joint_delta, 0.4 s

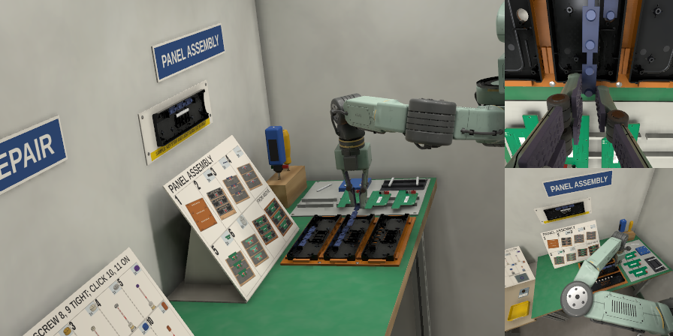R joints -80 104 85 128 73 80 34, 593 67 59, 2 -9 -100, 99 14 1, 13. Torso joints 599. Base. Camera -59 1842 694, 45 -85 -27, -89 -44 -13

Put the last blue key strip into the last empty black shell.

R337473470569481519594496 B500500500
